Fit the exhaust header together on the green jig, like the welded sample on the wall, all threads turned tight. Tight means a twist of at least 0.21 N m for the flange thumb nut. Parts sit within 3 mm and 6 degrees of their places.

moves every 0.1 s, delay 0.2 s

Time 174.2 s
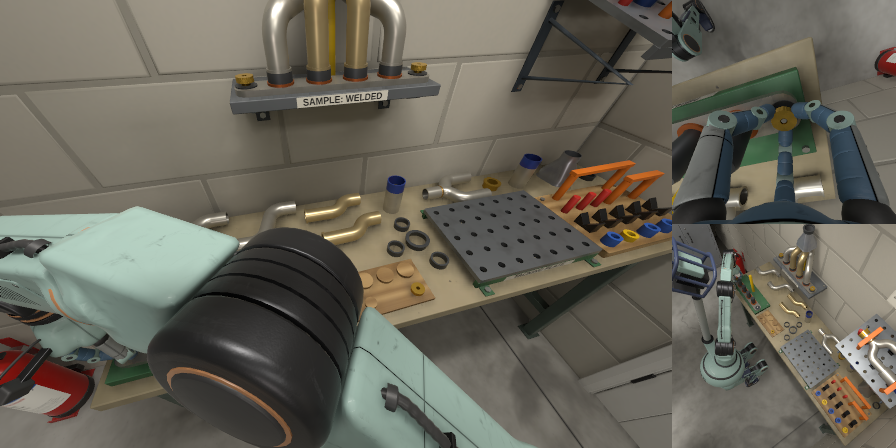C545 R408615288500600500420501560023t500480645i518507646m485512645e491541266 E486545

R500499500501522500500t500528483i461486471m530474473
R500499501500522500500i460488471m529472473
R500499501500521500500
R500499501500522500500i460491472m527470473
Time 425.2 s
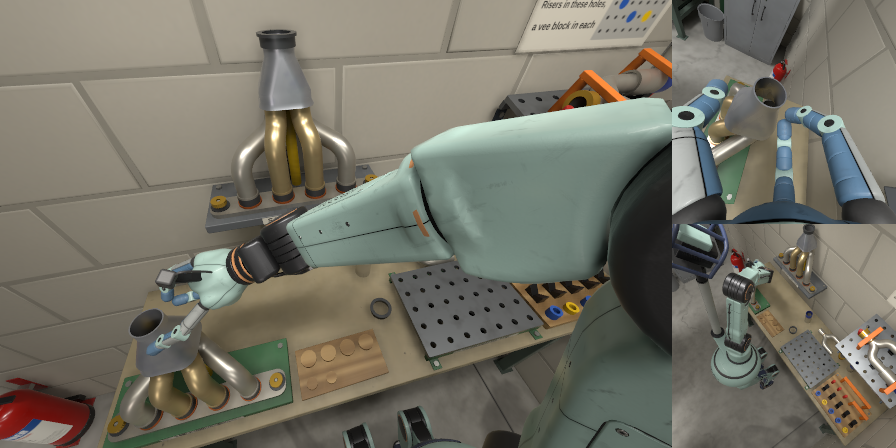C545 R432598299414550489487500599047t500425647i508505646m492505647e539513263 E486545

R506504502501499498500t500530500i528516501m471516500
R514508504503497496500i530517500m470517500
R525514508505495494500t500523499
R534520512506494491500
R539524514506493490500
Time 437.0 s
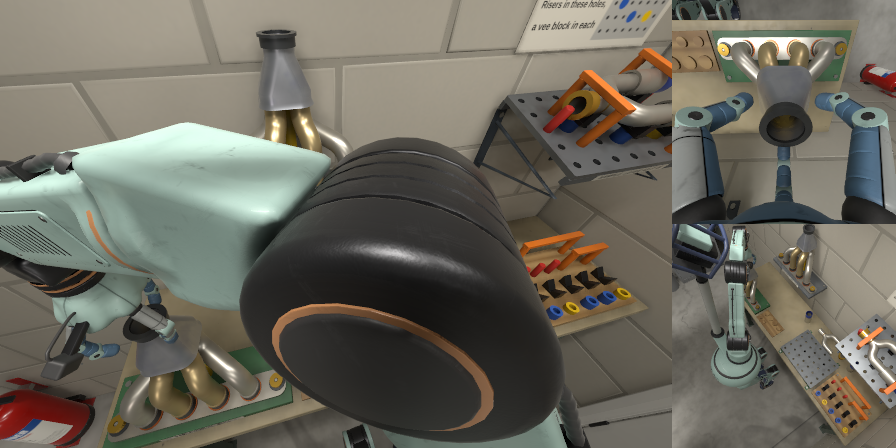C545 R423602290498600501404498528087t500450646i543525646m453527646e507526266 E486545

Rm504498501
hold
hold
R500485500m501499500
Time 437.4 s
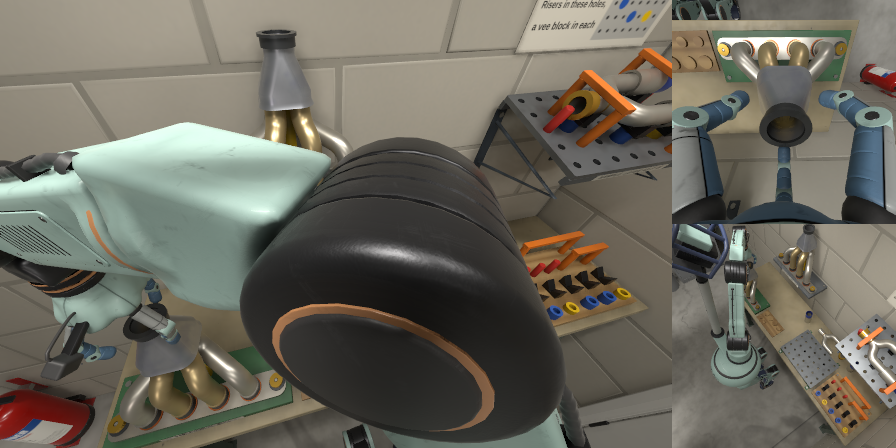C545 R423602290498600501404498528089t500448646i545526647m454527646e507526266 E486545

R500470500
R500459500500500501500
R500454500
R500452500
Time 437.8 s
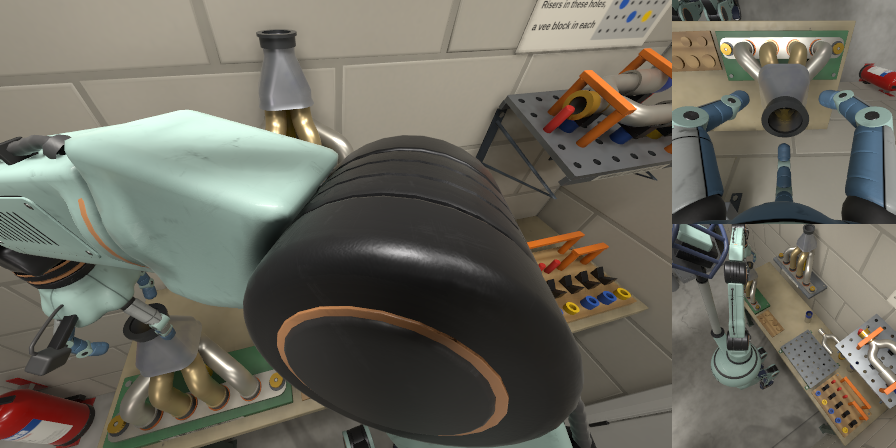C545 R423593290498600501404498528088t500448646i545526647m454526647e508525265 E486545

R500457499
R500474499
R500491500
hold
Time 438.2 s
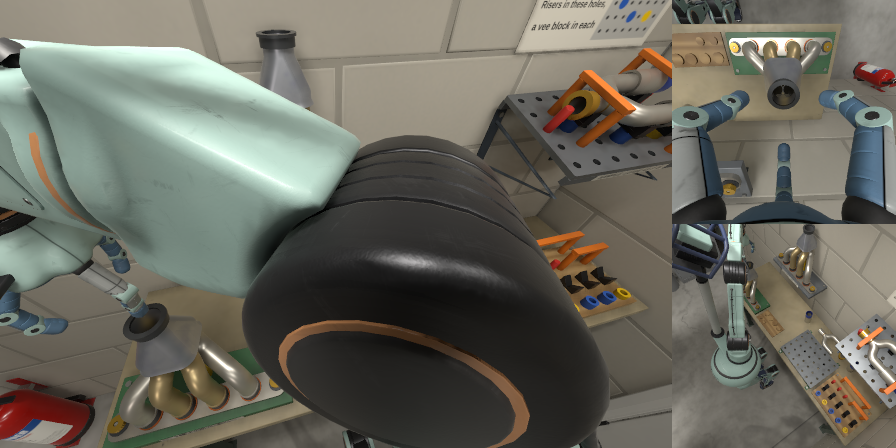C545 R423574290497600501404497528088t500448646i545526647m455526647e507525265 E486545

hold
hold
hold
hold
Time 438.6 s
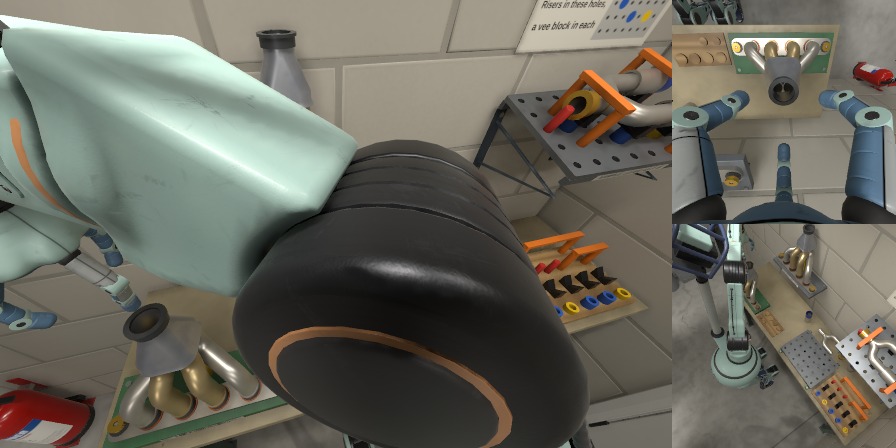C545 R423573290497600501404497528088t500448646i545526647m455526647e506525265 E486545

hold
hold
hold
hold
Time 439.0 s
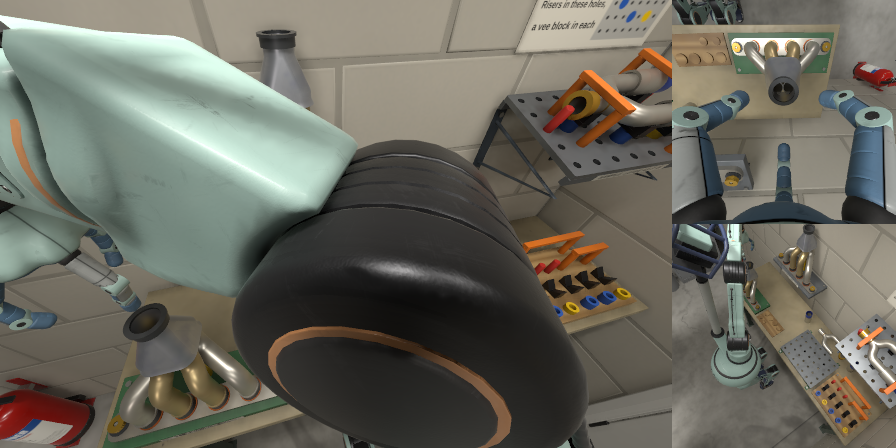C545 R423573290497600501404497528088t500448646i545526647m455526647e506525265 E486545

hold
hold
hold
hold
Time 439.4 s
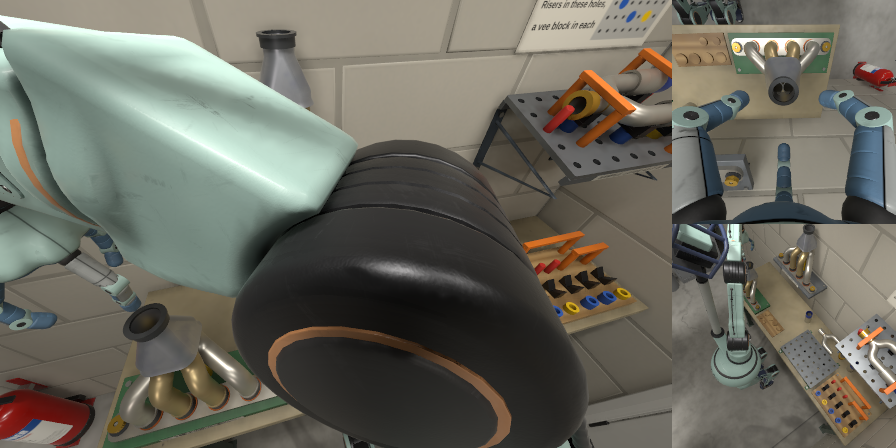C545 R423573290497600501404497528088t500448646i545526647m455526647e506525265 E486545

done
